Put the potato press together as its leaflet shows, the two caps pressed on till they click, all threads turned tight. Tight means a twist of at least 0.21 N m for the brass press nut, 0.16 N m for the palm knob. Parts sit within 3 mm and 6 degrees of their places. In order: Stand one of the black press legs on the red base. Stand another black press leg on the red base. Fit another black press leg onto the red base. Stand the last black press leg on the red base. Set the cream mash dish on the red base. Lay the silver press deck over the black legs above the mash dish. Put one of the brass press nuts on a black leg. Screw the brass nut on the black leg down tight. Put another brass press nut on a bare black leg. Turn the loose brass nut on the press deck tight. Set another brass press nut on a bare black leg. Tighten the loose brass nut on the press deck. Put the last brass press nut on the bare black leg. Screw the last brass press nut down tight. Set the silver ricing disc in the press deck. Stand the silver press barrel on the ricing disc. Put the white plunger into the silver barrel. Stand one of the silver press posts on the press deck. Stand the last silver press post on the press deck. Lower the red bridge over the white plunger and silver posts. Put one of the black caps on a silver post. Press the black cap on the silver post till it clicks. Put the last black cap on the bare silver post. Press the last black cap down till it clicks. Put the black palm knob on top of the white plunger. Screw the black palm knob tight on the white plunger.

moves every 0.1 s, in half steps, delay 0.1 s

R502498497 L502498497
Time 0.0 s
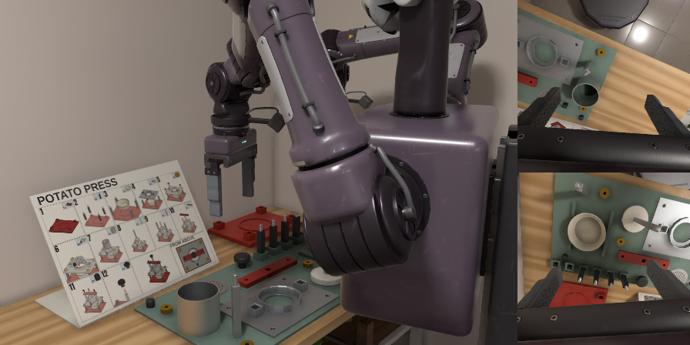C515 R545583584500600500456500410110e604502538 L488578482500600500456500410110e501484404

R502494497 L502494497
R501482496e496484502 L500484497e499486504
R500466497e495468504 L500468497e498468506
R501454496e495458504 L502454497e499458504
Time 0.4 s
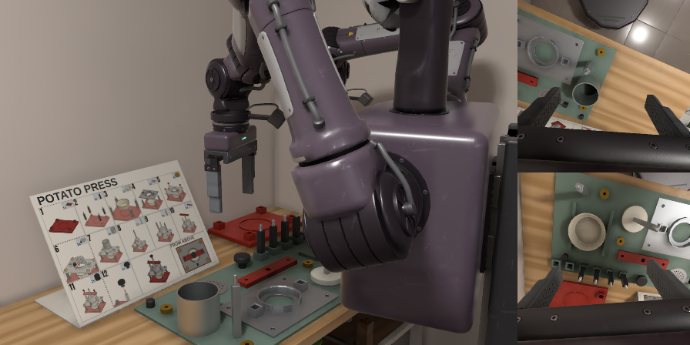C515 R545580584500600500456500410110e604498537 L488574483500600500456500410110e501481404

R502446497e496454499 L502446497e503456502
R502446497e496454499 L501448496e503458502
R502456497e496458502 L501456496e499460504
R500460497e495460504 L502460497e498460506
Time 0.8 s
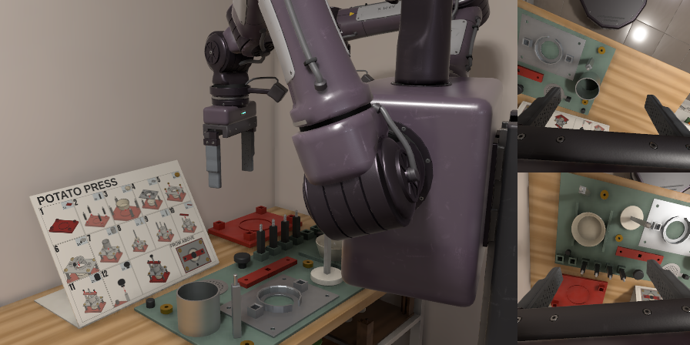C515 R545568584500600500456500410110e604488537 L488562482500600500456500410110e501471403

R500458497e495460504 L501460498e501460506
R501458498e498460503 L500460497e499462504
R502458497e498462503 L501460496e499462504
R501462496e496462505 L504464495e498462506
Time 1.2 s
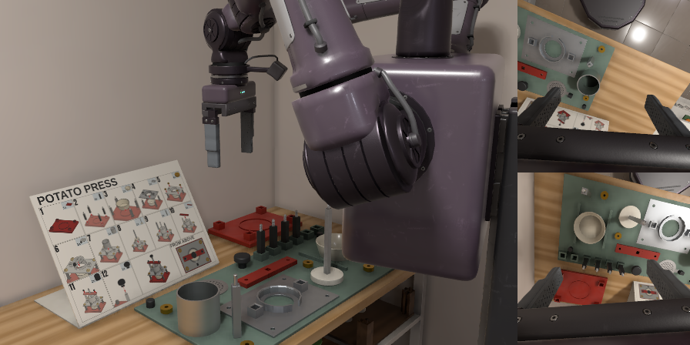C515 R545560584500600500456500410110e604479537 L488554483500600500456500410110e501462403

R501472496e497466508 L504474495e493464510
L502488497
hold
hold
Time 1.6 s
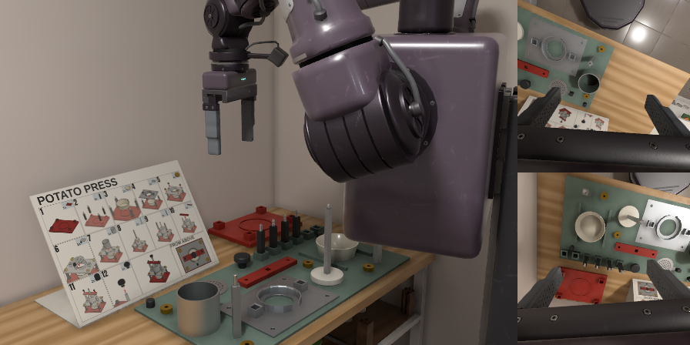C515 R545557584500600500456500410110e604475538 L488551482500600500456500410110e500458404

L500496497
hold
L500496493
L495498484500496500500
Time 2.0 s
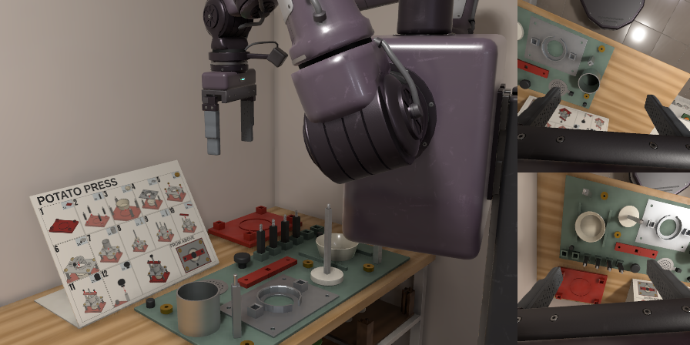C515 R545557584500600500456500410110e604475538 L488551482500600500457500410110e500457404

L488500472500490500500
L482500457500486500500
L475498442500482500500
L467498429500476500500e470506446
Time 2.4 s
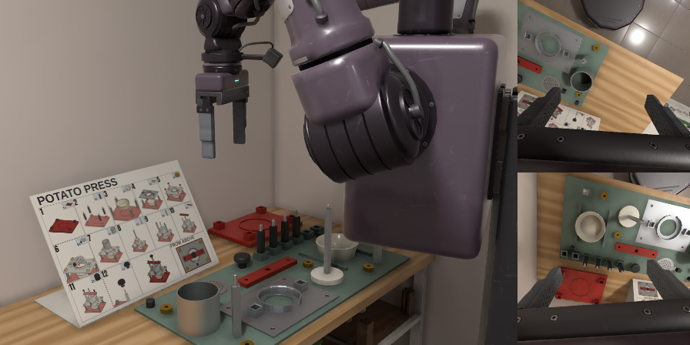C515 R545557584500600500456500410110e604475538 L484551474500600500466500406110e499457397

L463498419502472501500e449520434
L458500411500468500500e444530425
L455500406500466500500e446538424
L453498404500466500500e453542422
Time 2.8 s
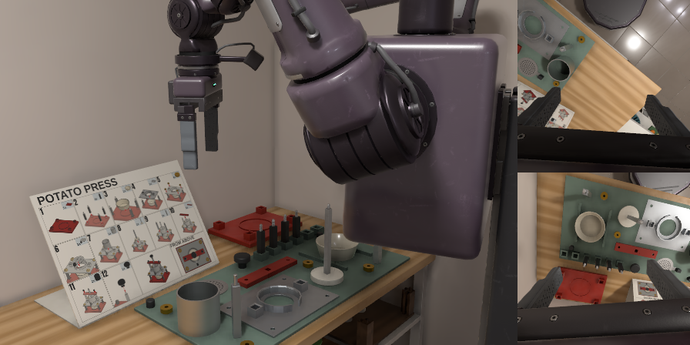C515 R545557584500600500456500410110e604475538 L474551456500600501489501401110e488463379

L454498403499466502500e475536425
L456500404497466500500e497526429
L456498404497466500500e509522433
L454498403499466502500e512522435
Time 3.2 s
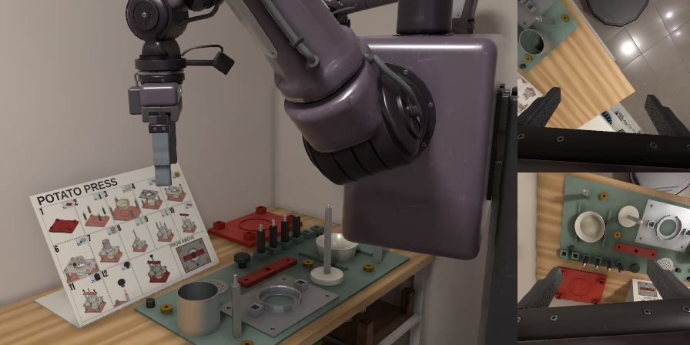C515 R545557584500600500456500410110e604475538 L463551433500600500518500402110e485470362

L455498406500468500500
R501498496 L457498412500470500500
L462500423499472502500
L470498439499478502500
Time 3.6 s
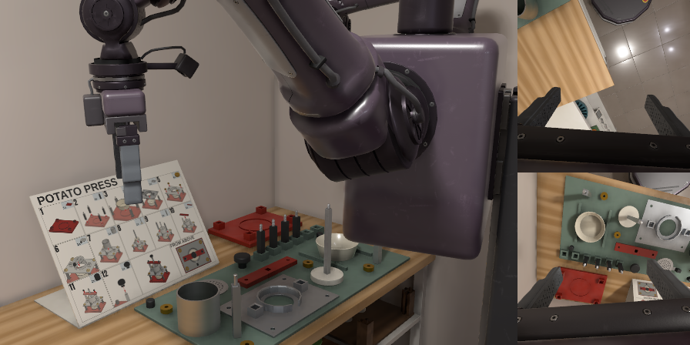C515 R545557584500600500456500410110e604475538 L455551417500600501537501407110e488477348

L480498456497486500500
L489498477497492500500
L497498493
hold
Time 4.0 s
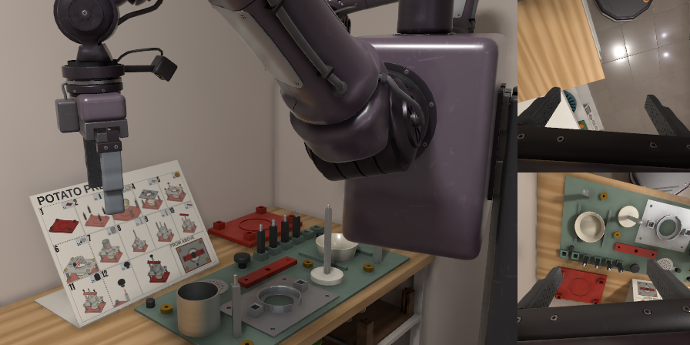C515 R545557584500600500456500410110e604475538 L452551411500600500543500410110e489478346

hold
hold
hold
L504498495
L502498494
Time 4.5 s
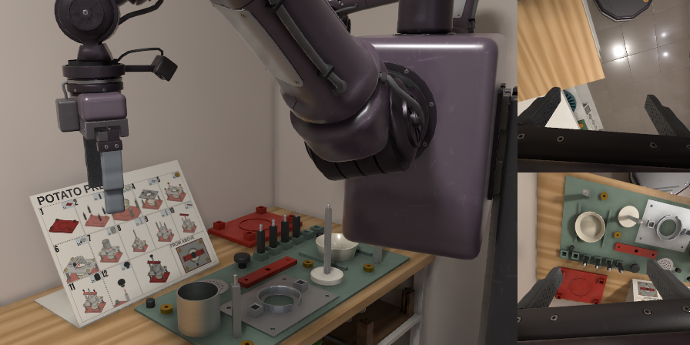C515 R545557584500600500456500410110e604475538 L452551411500600500543500410110e489478346

hold
hold
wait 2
R504504498499502502500
R508510499498502503500
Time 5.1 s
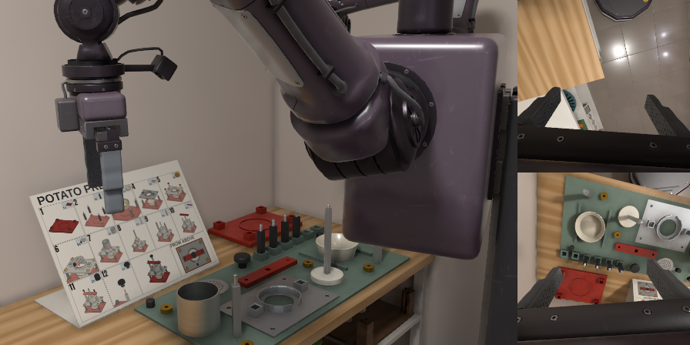C515 R545557584500600499456499410110e604475538 L452551411500600500543500410110e489478346

R512520501496504505500
R514530501494506508500e520530517
R516540499491506509500e526542522
R514550495489506509500e528550526 L504498498
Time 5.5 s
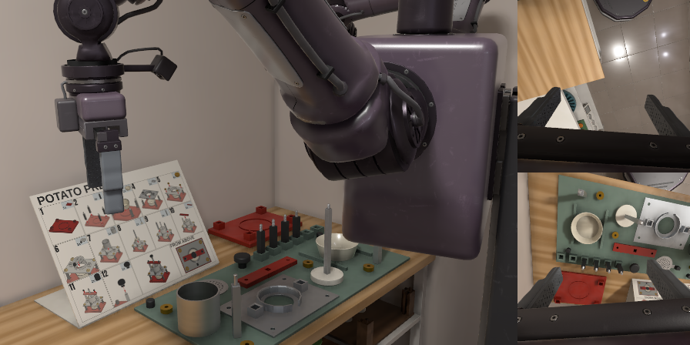C515 R548565584494600494452492412110e609481541 L452551411500600500543500410110e489478346

R507562490486506512500e529560528
R498572482485506514500e529568528
R490580473483504513500e522576531
R475584462482500512500e511584535
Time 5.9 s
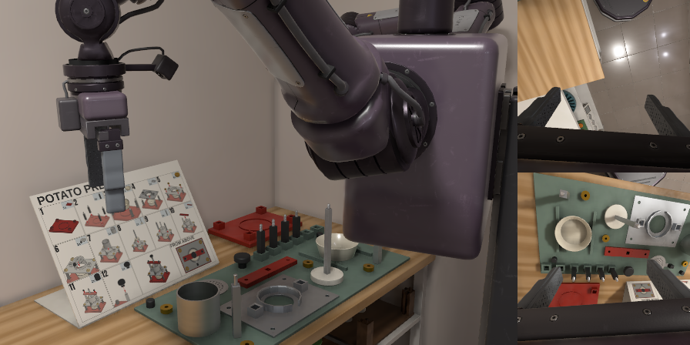C515 R548579581485597483451478416110e616496547 L452551411500600500543500410110e489478346

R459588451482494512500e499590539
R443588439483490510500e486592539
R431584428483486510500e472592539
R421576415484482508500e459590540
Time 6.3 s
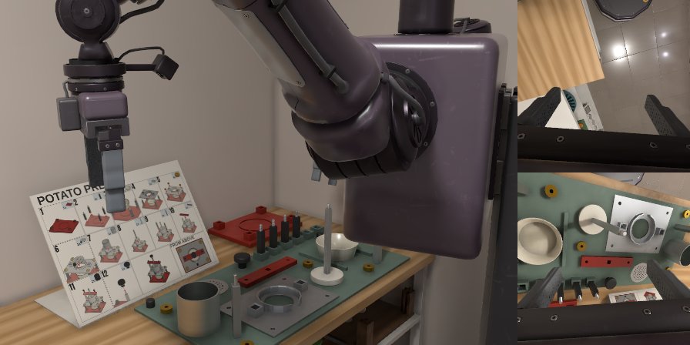C515 R533601567479592467461461417110e613516555 L452551411500600500543500410110e489478346

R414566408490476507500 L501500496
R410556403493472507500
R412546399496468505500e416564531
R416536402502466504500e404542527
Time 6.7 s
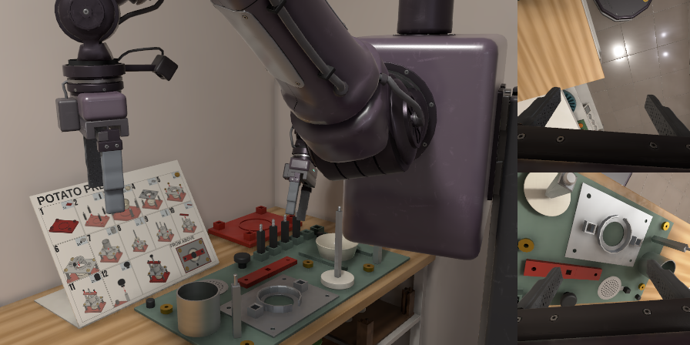C515 R514613546484589458482455412110e598532562 L452551411500600500543500410110e489478346

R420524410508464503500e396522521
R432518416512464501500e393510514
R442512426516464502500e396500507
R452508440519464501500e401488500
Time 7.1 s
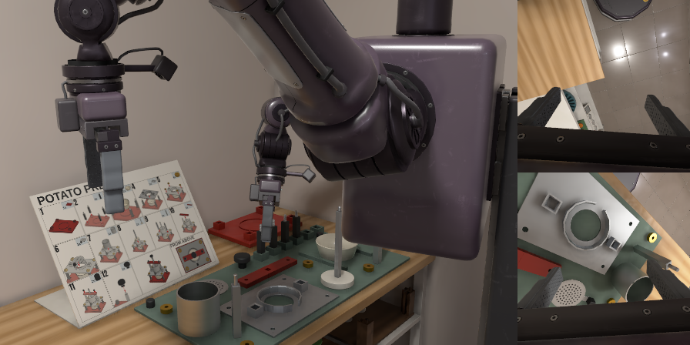C515 R499618529494593464508464407110e576534565 L452551411500600500543500410110e489478345

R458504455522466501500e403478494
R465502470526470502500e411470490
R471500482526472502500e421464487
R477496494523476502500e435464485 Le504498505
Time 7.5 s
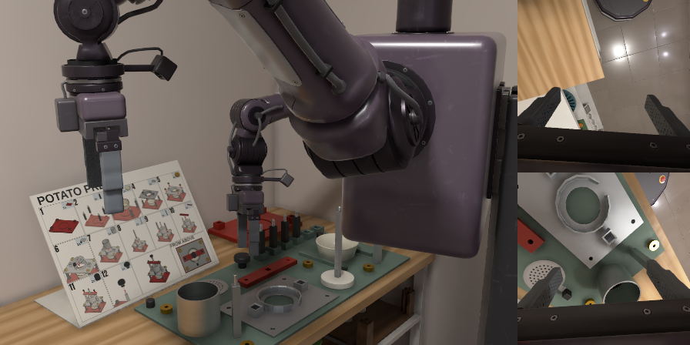C515 R492618523500598479527480406110e557528563 L452551410500600500543500410110e489479345

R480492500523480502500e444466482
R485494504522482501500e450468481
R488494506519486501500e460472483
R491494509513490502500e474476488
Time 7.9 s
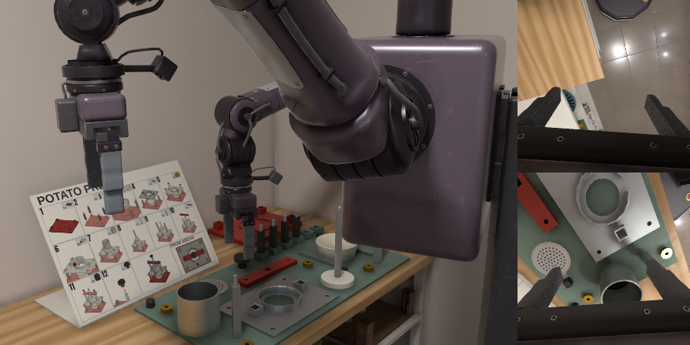C515 R487617524501600495540495409110e548521560 L452551410500600500543500410110e490478346

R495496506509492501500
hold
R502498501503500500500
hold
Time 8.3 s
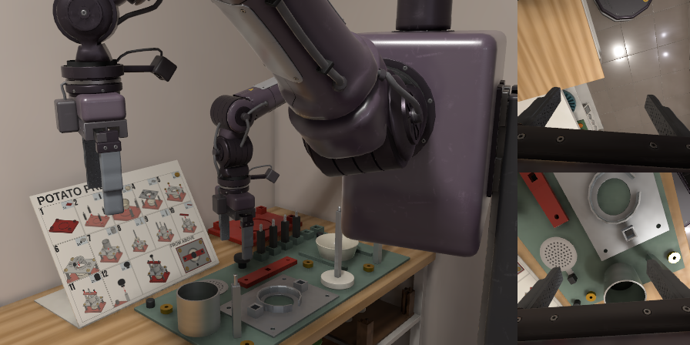C515 R487617525501600500543500410110e545519559 L452551410500600500543500410110e489477345

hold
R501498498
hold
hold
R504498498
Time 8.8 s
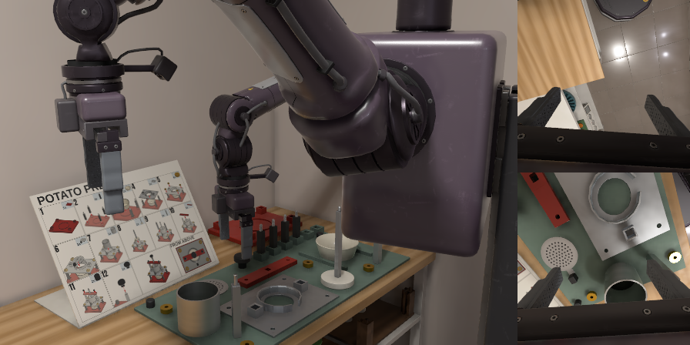C515 R486617525501600500543500410110e545519559 L452551410500600500543500410110e489477345

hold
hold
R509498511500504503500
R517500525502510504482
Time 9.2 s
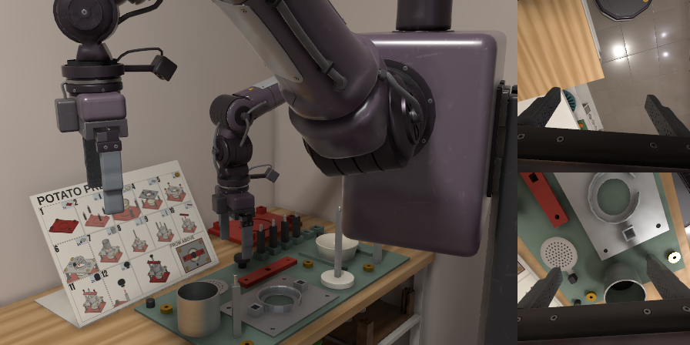C515 R487616525500600500542500409110e546519559 L452551410500600500543500410110e489477345

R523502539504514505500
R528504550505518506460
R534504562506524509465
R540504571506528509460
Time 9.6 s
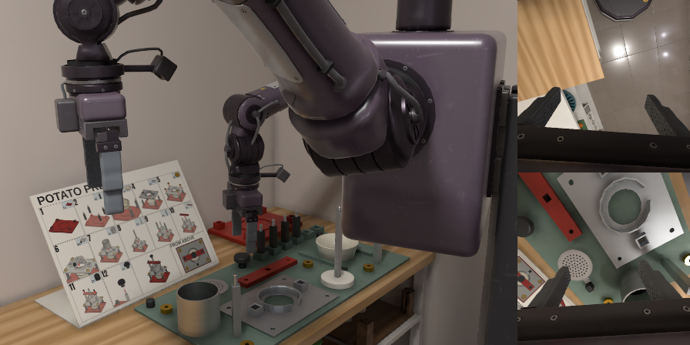C515 R492617536495600504529505404074e557520563 L452551410500600500543500410110e489477345

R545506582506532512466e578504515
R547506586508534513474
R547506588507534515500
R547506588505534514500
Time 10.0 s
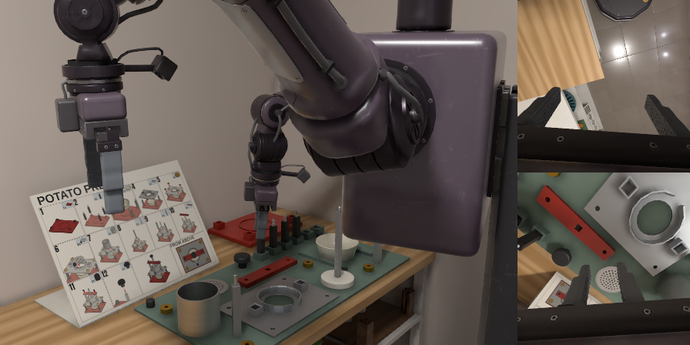C515 R502619555487599511503511401034e577522566 L452551411500600500543500410110e489477345

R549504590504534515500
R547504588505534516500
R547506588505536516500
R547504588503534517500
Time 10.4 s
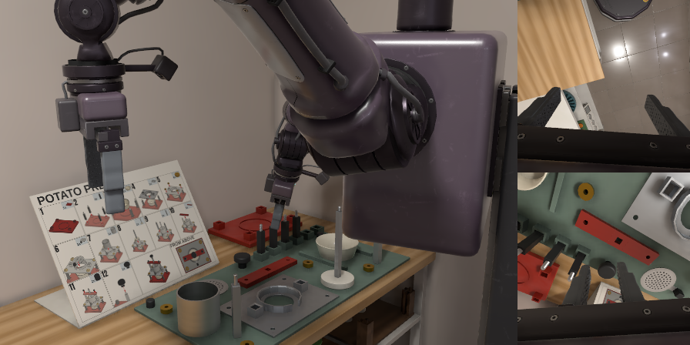C515 R512620575480596518475513404034e595525563 L452551411500600500543500410110e489477345

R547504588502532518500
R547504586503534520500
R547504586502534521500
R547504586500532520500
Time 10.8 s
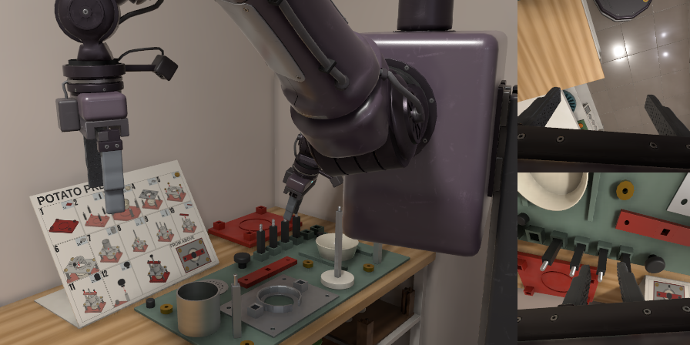C515 R522622595472593525450509414034e608527558 L452551411500600500543500410110e489477346

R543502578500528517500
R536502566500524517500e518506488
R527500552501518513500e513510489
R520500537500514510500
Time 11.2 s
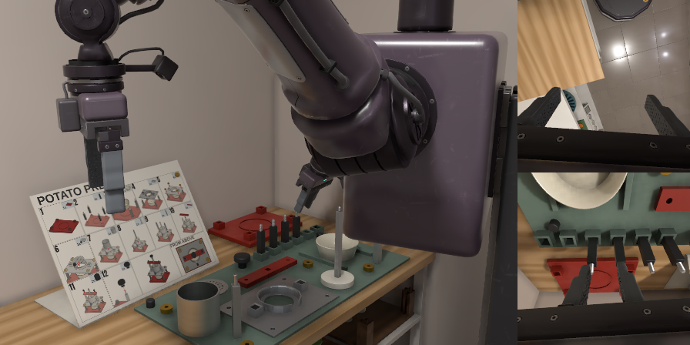C515 R531623610466589531435501424034e614529556 L452551411500600500543500410110e489478346

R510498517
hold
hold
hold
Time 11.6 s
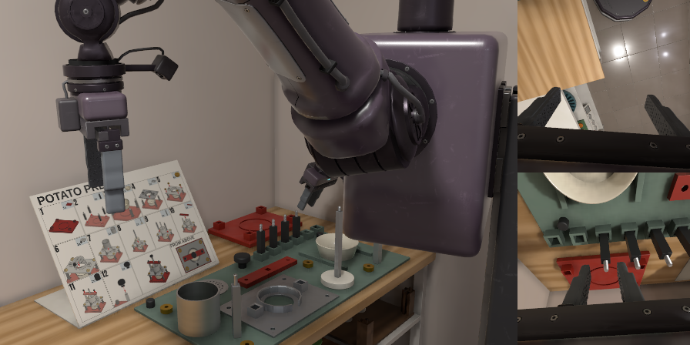C515 R532623613465588532432499426034e614529555 L452551411500600500543500410110e489477346

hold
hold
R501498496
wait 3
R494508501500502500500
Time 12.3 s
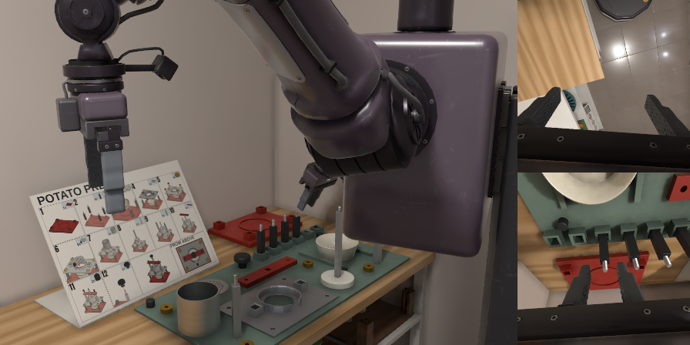C515 R532623612465588532432500426034e614529555 L452551411500600500543500410110e489477346

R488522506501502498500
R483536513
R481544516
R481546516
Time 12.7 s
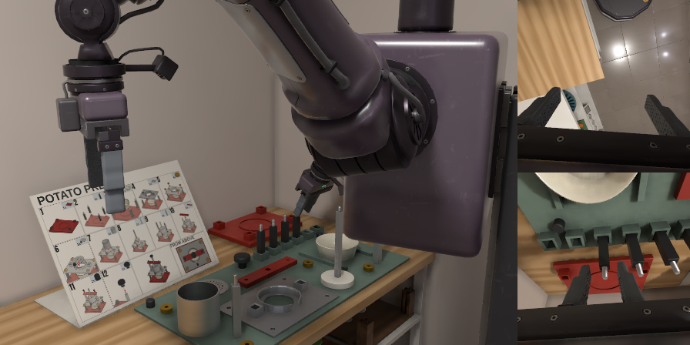C515 R527632616466588532432500427034e606528560 L452551411500600500543500410110e489477346

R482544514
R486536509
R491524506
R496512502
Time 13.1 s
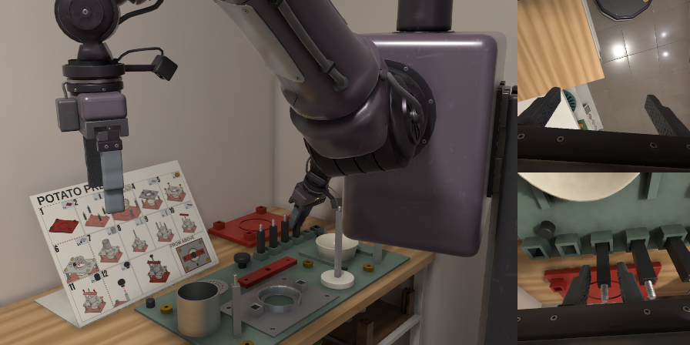C515 R525639618466588532432500427034e596529563 L452551411500600500543500410110e489477346

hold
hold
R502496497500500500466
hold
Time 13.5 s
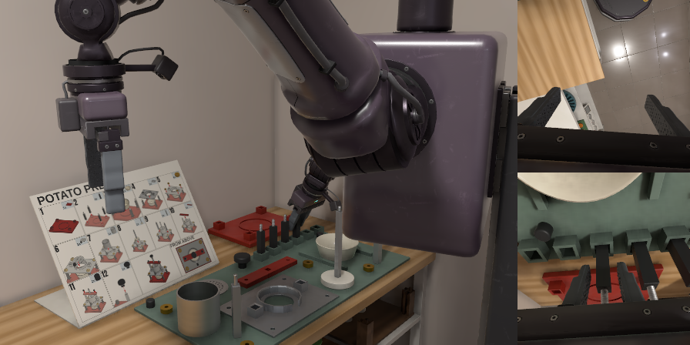C515 R525640618466588532432500427034e596529563 L452551411500600500543500410110e489477346

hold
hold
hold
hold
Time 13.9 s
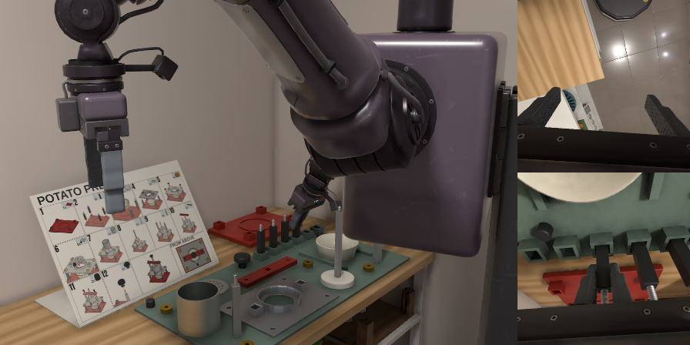C515 R525640618466588532432500427015e596529563 L452551411500600500543500410110e489477346

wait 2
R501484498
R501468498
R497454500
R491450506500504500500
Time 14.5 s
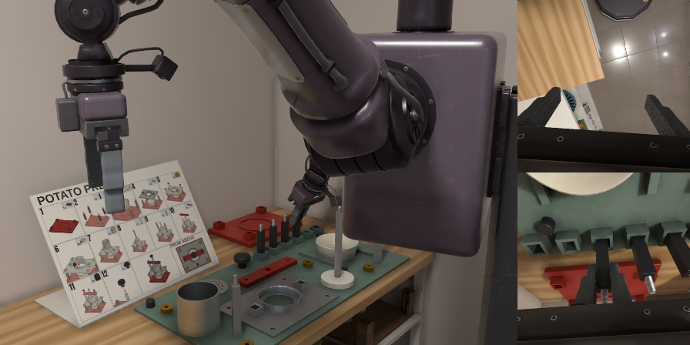C515 R524634619466588532432500427015e599528562 L452551411500600500543500410110e489477346

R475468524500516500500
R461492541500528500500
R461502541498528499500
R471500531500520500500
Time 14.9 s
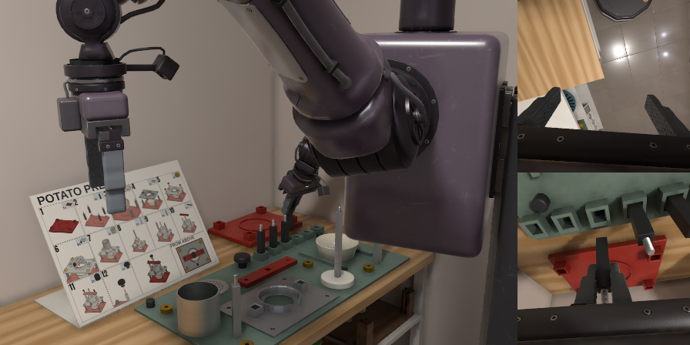C515 R516631627472589537420500440015e589528565 L452551411500600500543499410110e489477346

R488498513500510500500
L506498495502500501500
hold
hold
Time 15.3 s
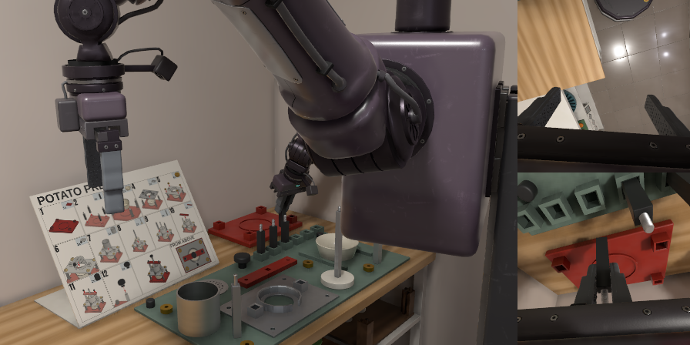C515 R516631628473589537418500443015e586528565 L452551411500600500543500410110e489478345

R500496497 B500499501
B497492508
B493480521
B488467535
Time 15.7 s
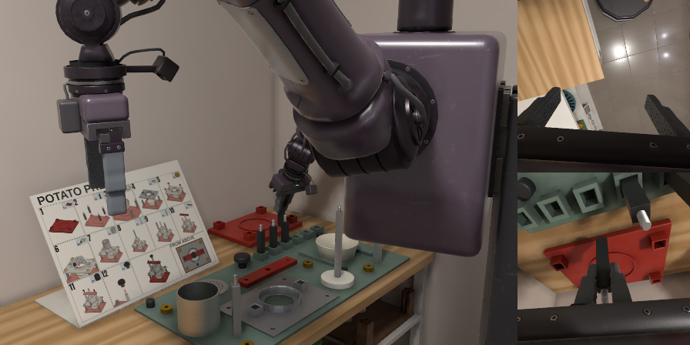C515 R512631629473589537420500440015e585528568 L454552409500600500546500411110e495478346

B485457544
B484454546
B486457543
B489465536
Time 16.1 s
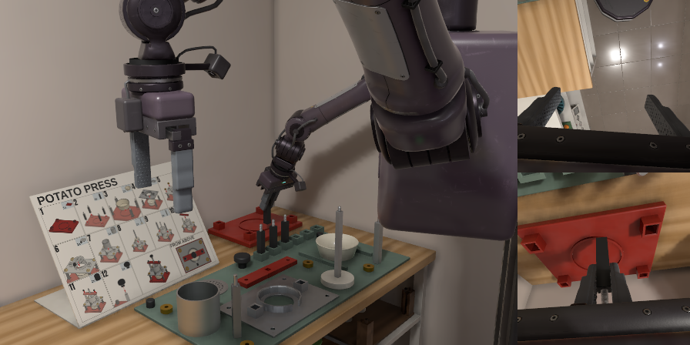C515 R502631636467589532429499430015e581528584 L475550411499600500557500418110e521478351

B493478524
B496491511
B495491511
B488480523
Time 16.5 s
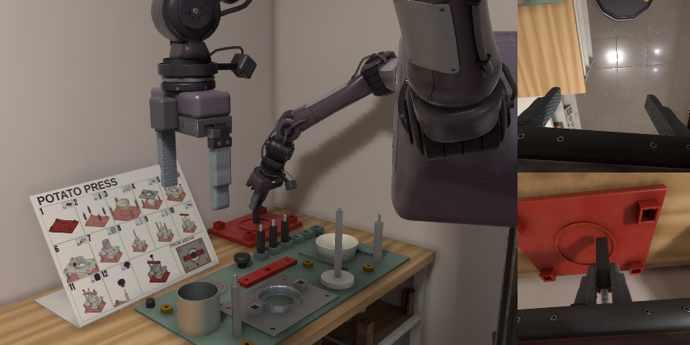C515 R493631636466589531433500425015e578528590 L480552409500600500563500422110e531478354

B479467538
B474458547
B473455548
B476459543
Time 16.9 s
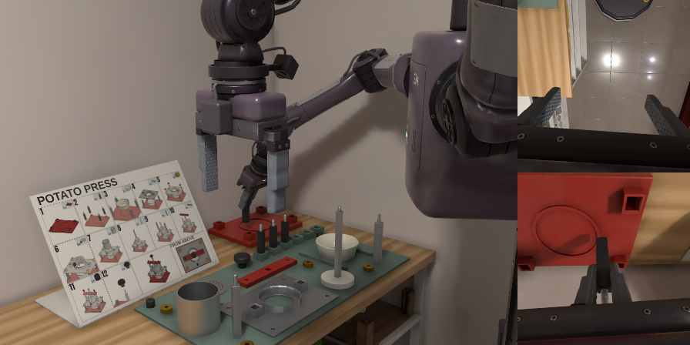C515 R486631638461589525444499417015e574528602 L505550412499600500573501431110e558478362

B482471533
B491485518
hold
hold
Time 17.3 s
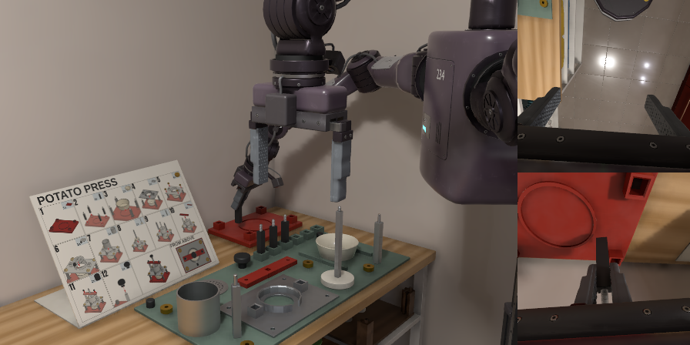C515 R481631638461589523448500414015e571528607 L510551413500600500576500435110e571478367

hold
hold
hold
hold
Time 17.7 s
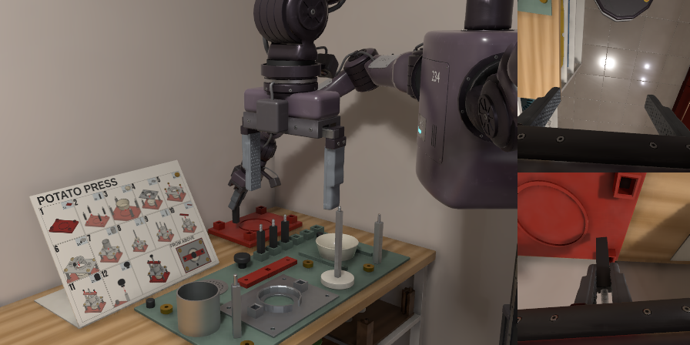C515 R481631637461589524448500415015e571528607 L510551412500600500576500435110e570478367

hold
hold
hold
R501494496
